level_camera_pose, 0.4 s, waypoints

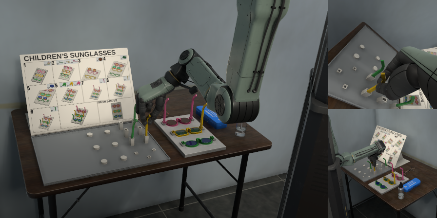R -24 624 1208, -13 99 9, -96 -10 -28, 0, tips 19 47 148, 22 64 150, 8 53 81, -13 49 72. Base. Camera 722, 3 43 90, 100 -6 0
R494656552487599509404490472000t500500500i500500500m500500500r500500500 B500500500

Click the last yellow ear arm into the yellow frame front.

R494655552t504529486i506470485m500500496r500502496
